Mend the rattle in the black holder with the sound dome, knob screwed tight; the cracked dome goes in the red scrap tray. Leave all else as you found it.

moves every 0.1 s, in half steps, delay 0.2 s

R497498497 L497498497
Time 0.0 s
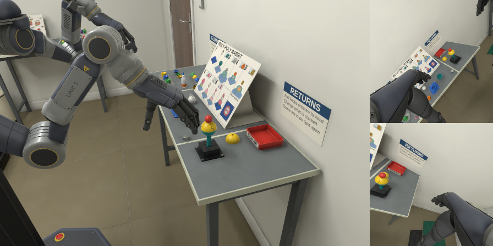C531 R486580388500600500600500497096t515488623i521606624m504606625r487607622l472604602e409586382 L432562495500600500400500503096t515512623i521394624m504394625r487393622l472396602e374572531

hold
Ri501500500r500489501l500498501
Ri502500500m501500500r500458494l502476507
Ri502500500m502500500r502437467l506446496
Rm502500500r503450448l507439468
Rl505462455
Rl501489465
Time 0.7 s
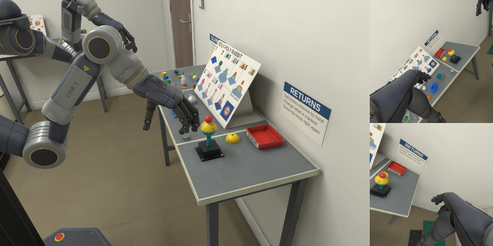C531 R486580388500600500600500497096t515488623i523605624m505606625r488562613l474576609e409586382 L432562494500600500400500503096t515512623i521394624m504394625r487393622l472396602e374572531

Rl500501487
Rr500501495l501500495
R499494499l501501496 L499494499
R499482499r500500498l501500498e500484500 L499482499e500484500
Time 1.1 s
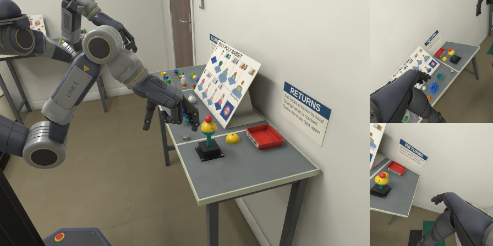C531 R486580388500600500600500497096t515488623i523606624m506606625r490539571l478538563e409586382 L432562494500600500400500503096t515512623i521394624m504394625r487393622l472396602e374572531

R497468497r500500499l500501499e499466499 L497466497e499468499
R496454498e500456500 L496454498e500456500
R496446498e506452500 L496444498e511452501
R497450497e504454502 L497450497e508454500
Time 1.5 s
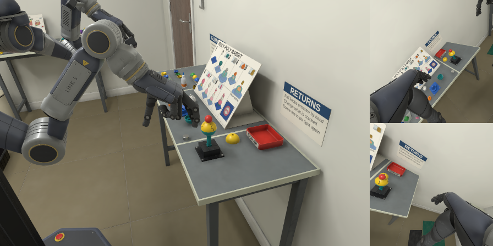C531 R486577388500600500600500497096t515488623i523606624m506606625r490540567l479538560e409582382 L432559495500600500400500503096t515512623i521394624m504394625r487393622l472396602e374568531

R497456497e501456501 L497456497e504458499
R499458499e500458500 L497458497e501460499
R499458499e500458500 L497458497e497458500
R497460497e499458499 L497458497e497458500
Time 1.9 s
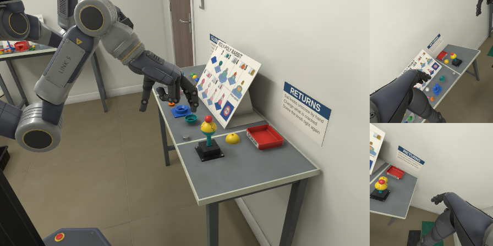C531 R486566388500600500600500497096t515488623i523606624m506606625r490540566l479539560e409572382 L432548495500600500400500503096t515512623i521394624m504394625r487393622l472396602e376558531

R496462498e497460500 L496460498e496460498
R497470497e496466498 L497470497e493472495
R497486497
hold
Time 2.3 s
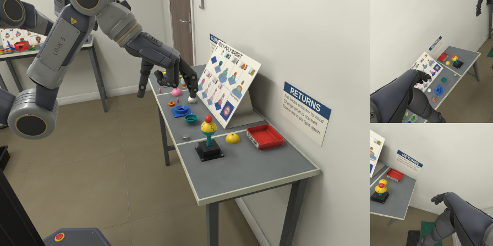C531 R486557388500600500600500497096t515488623i523606624m506606625r490540566l479539560e409563382 L432539495500600500400500503096t515512623i521394624m504394625r487393622l472396602e375549531

hold
hold
hold
hold
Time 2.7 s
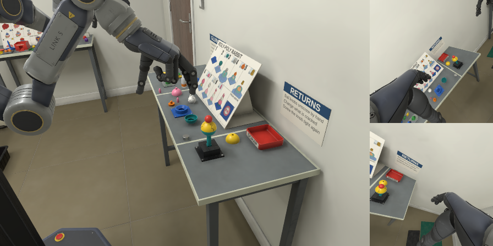C531 R486555388500600500600500497096t515488623i523606624m506606625r490540566l479539560e408561382 L432537494500600500400500503096t515512623i521394624m504394625r487393622l472396602e374547530

B504502498
B512505495
B522509492
B531513489
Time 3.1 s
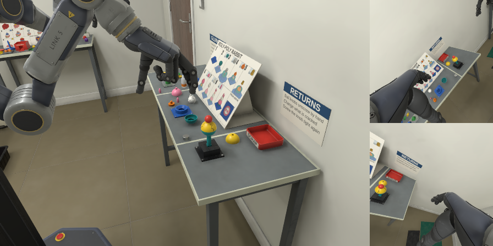C531 R486555387500600500600500496096t515488623i523606624m506606625r490540566l479539560e409561382 L432537494500600500400500503096t515512623i521394624m504394625r487393622l472396602e375547531

B539517486
B545519483
B549521481
B552522480
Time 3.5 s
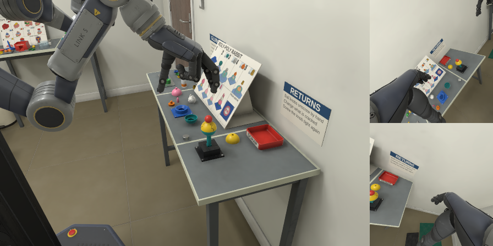C531 R500555387500600500600500493096t515488623i523606624m506606625r490540566l479539560e421561385 L451537496500600500400500507096t515512623i521394624m504394625r487393622l472396602e392547534

B554522480
B553522480
B551521480
B548520481
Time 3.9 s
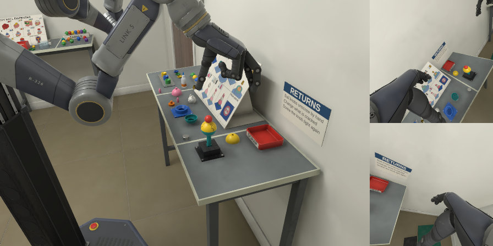C531 R522555386500600500599500487096t515488623i523606624m506606625r490540566l479539560e442561388 L479537498500600500401500513096t515512623i521394624m504394625r487393622l472396602e422547539

L493496498 B543518484
B535515487
B527512490
B519508492
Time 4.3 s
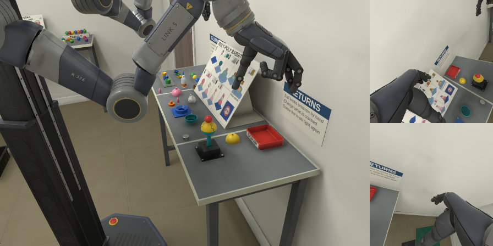C531 R541556384499600500598500481096t515488623i523606624m506606625r490540566l479539560e461561390 L505538498500600500402500519096t515512623i521394624m504394625r487393622l472396602e450547542

B510504496
hold
hold
hold
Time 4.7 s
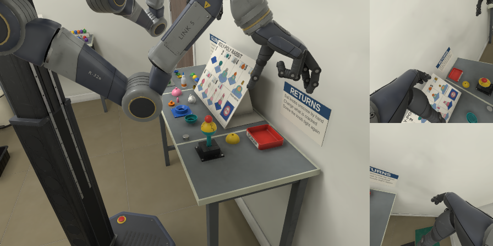C531 R547555383500600500598500479096t515488623i523606624m506606625r490540566l479539560e470561390 L513537497500600500402500521096t515512623i521394624m504394625r487393622l472396602e462547543

hold
hold
hold
hold
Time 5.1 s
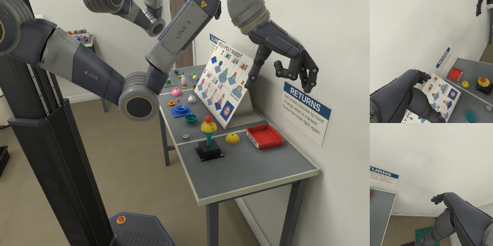C531 R546555383500600500598500480096t515488623i523606624m506606625r490540566l479539560e470561390 L512537497500600500402500520096t515512623i521394624m504394625r487393622l472396602e462547543

hold
hold
R494500500500502500500t500501500i500498501m500499500 L496500498
R491508511501508501500t500509501i500488501m500491500 L496514498500502500500e483506505
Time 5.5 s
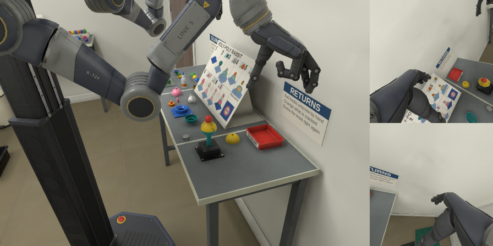C531 R547555383500600500598500479096t515488623i523606624m506606625r490540566l479539560e470561390 L512537497500600500402500521096t515512623i521394624m504394625r487393622l472396602e462547543

R486518526503516503500t500512501i500486501m500488500 L494532500500504500500e460514509
R475532547503530506500t500514501i501489500m500488500 L489556502500506500500e429524510
R463544563505542509500t500510500i501490499m500488500 L484578506500508500500e405534505
R455552578505550509500t500508500i500489500m500488500 L481594506500508500500e405560481
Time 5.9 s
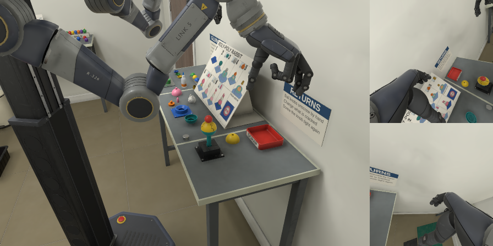C531 R546557385499600501596502473086t515495624i523594626m506598625r490540566l479539560e469562392 L512541497500600500402500522096t515512623i521394624m504394625r487393622l472396602e457549544

R452558584507554510500t500508500i500488500m500488500 L480604505499510499500
R453562585508558512500t500511500i500495500m500494500 L481608503499512499500
R454562584508560512500t500504500i500496500m500495500 L483606502501512499500
R455558581508552509500t500503500m500496500 L483606505501510499500
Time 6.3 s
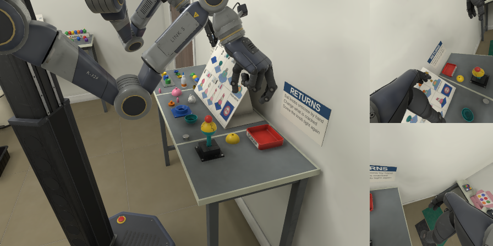C531 R537568402493600506581509442059t515508624i524581625m506583625r490540566l479539560e461566401 L509561499499600500404500528096t515512623i521394624m504394625r487393622l472396602e437561539

R455554578510544505500t500499500i500499500m500499500 L483604505500510500500
R455554575511542503500t500507499i500496499m500497499r500500499l500500499 L481594503500510500500
R455554575511542503500t500503500i500499500m500499500r499500500 L484580501501508499500
R455554575512542505500t500505500i500498500m500496500r500500499 L490556501501506499500
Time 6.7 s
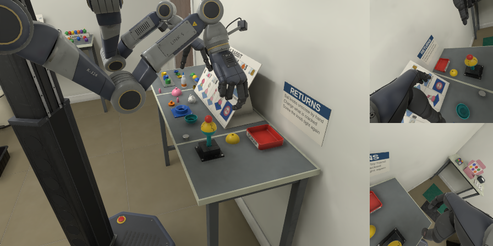C531 R526583423491598517548519414049t515513624i524577625m506578625r490540566l479539560e455567411 L505587500500600499407500537096t515512623i521394624m504394625r487393622l472396602e419576520

R456554574512540505500t500499500i500502500m500501500r500500501 L493534501e484504479
R463552566511538503500t500499500i500502500 L494516500500502500500e495504488
R467548554508532503500
R478546533504520502500
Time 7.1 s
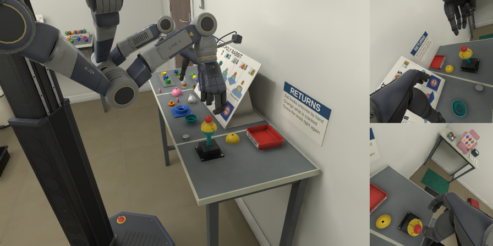C531 R518594438494596526523527406042t515518624i524575625m506576625r490540566l479539559e449566418 L504598501500600500408500540096t515512623i521394624m504394625r487393622l472396602e411579511

R489546515
R494542503
R499536499
R499530499
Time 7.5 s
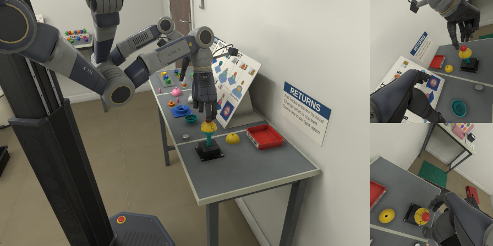C531 R514605447497595530507530405046t515517624i524577625m506578625r490540567l479539559e446566421 L504598501500600500409500540096t515512623i521394624m504394625r487393622l472396602e411579510

R497524497
R497512497
hold
hold
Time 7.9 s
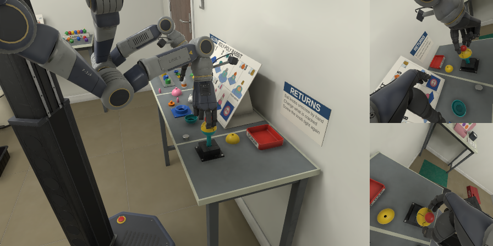C531 R514612446497595530508530405046t515517624i524577625m506578625r490540567l479539559e445568420 L504598501500600500409500540096t515512623i521394624m504394625r487393622l472396602e411579510

hold
hold
R496496498 L496498498
hold
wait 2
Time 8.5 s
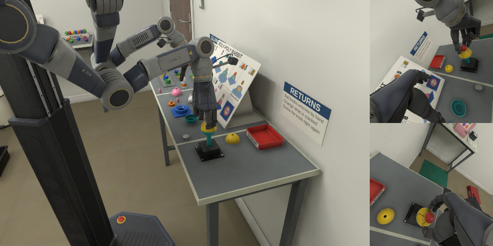C531 R513612446497595530508530405046t515517624i524577625m506578625r490540567l479539559e445568419 L504598501500600500408500540096t515512623i521394624m504394625r487393622l472396602e411579510

R497498497501498499500t500508500i500492500m500492500
R496498498501496499500t500512500i500488500m500489500
R496498498500496500500t500512500i500488500m500489500
R497498497500496500500t500502500i500499500m500499500r500500499
R499498499500494500500t501511497i499495498m500495498r500500498l500500499
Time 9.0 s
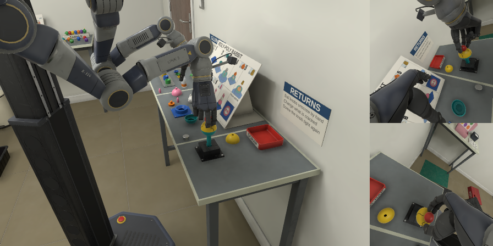C531 R513612446497595531510531405028t515525624i524568625m506569625r490540567l479539559e444569419 L503598501500600500409500540096t515512623i521394624m504394625r487393622l472396602e411579510

Rt502521493i498490497m500490496r500500497l501500497
R499500499500496500500i499489498r500500497
R499498499500494500500i499489497r500500497l501501497
R499498499500484500500r500500497
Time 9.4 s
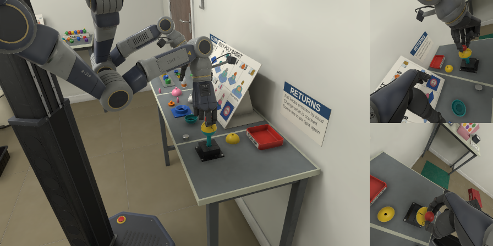C531 R513612446496595530513531406019t515531623i523566625m506565624r490540564l479539557e444569419 L503598501500600500409500540096t515512623i521394624m504394625r487393622l472396602e411579510

R499498499500472500500m500493498r500500497l500500498
R499498499500458500500t501520493i498489497m500493498r500500497l500500498
R501498499501446499500t500523492i498487496m500492497l500500498
R503498500501432499500t499525490i498486495m500491496r500501497l500501498
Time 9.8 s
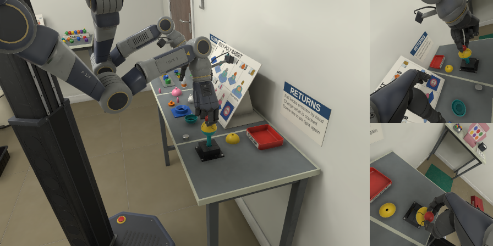C531 R513612446491595529527530409019t517531624i524566625m506564624r490540561l479540554e444570418 L503598501500600500409500540096t515512623i521394624m504394625r487393622l472396602e411579510

R503500503500420500500t498526489i498485495l500501498
R503500503500406500500t497525490
R501498504501394501500t497524491r500501499l500501499
R498500504501390501500t499516495i499490498m500494498l500501499
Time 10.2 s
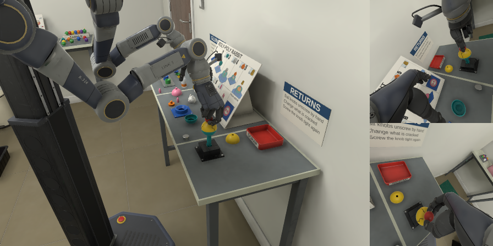C531 R513612447479595522564531430018t518531623i523566625m506563624r490541558l479541552e442574413 L503598501500600500409500540096t515512623i521394624m504394625r487393622l472396602e411579510

R498500504501390499500t501514496i499491498r499501499
R496498504501390499500t502516495r499501499 L496498498
R494500503500390500500t502518494i499491497m500493497e511500485
R496500504500388500500t502515495i499492498m500494498r500502499
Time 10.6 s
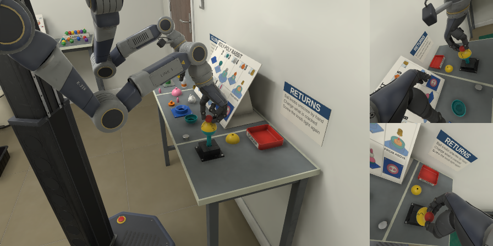C531 R514612447469595501595531497019t514530624i524565625m506564624r490541557l478542551e442578405 L504598501500600500409500540096t515512623i521394624m504394625r487393622l472396602e411579510

R496500504500388500500
R493500501500390500500t502517495
R492500500500390500500t502520493i498490497m499492497
R492500500501390499500t502521493i498489497
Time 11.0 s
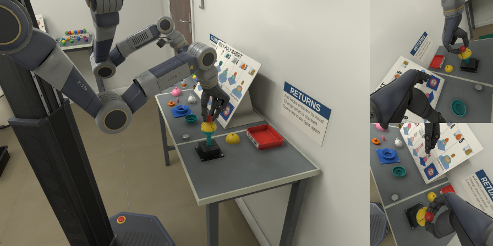C531 R513612447481595475559531575019t514530624i524565625m506564624r490543556l478542551e446577402 L503598501500600500409500540096t515512623i521394624m504394625r487393622l472396602e411579510

R490500498500390500500t502523492i498487496m500490496
R492500497500390500500m500490497
R492500497501388501500
R492500494500388500500
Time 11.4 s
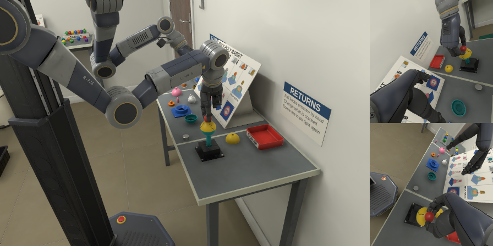C531 R513612447502595469495531595019t514531624i524565625m506564624r490543556l478542551e453573401 L503598501500600500409500540096t515512623i521394624m504394625r487393622l472396602e411579510

R493500493500390500500t503521493m500491497
R493500493500390500500i498489497m500492497e526470514
R496500493500390500500t503520494
R496500493500390500500t502519494
